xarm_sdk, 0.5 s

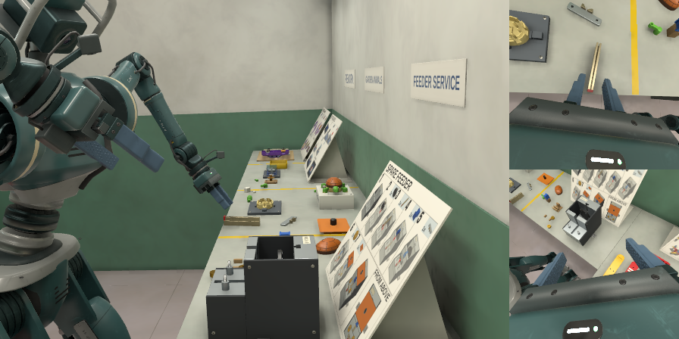R 343 -336 1161, 51 54 -67, 78 -63 8, 110. L 286 549 872, 62 -5 -78, -7 -100 1, 32. Base. Camera 606 -964 1263, -15 97 -18, 99 14 -4
right.set_servo_cartesian([342.8, -336.3, 1160.9, 173.0, -47.3, 56.2])
right.set_gripper_position(850)
left.set_servo_cartesian([286.4, 549.1, 871.8, 179.6, -38.3, -3.8])
left.set_gripper_position(249)
base.move(0.0, 0.0, 0.0)

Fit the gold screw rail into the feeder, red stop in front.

right.set_servo_cartesian([342.9, -336.3, 1161.0, 173.0, -47.3, 56.2])
left.set_servo_cartesian([314.7, 546.8, 832.8, 179.6, -38.4, -3.8])
left.set_gripper_position(2)
base.move(-0.1, 0.1, 0.0)
